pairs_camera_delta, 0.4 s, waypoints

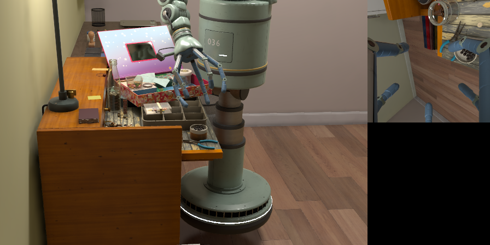R 58 -83 1515, 30 91 -30, 75 -2 67, 117, tips 0 -65 192, 61 -20 191, 38 52 191, -38 52 191, -61 -20 191. Camera 641, 2 -93 -38

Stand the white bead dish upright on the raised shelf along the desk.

position x=+4 y=+80 z=+18 rotation rx=-0.1 ry=+0.0 rz=+0.0 grip=-1 thumb thumb_x=+0 thumb_y=+1 thumb_z=-1 index index_x=+0 index_y=+0 index_z=+0 middle middle_x=+0 middle_y=+0 middle_z=+0 ring ring_x=+0 ring_y=+0 ring_z=+0 little little_x=+0 little_y=+0 little_z=+0
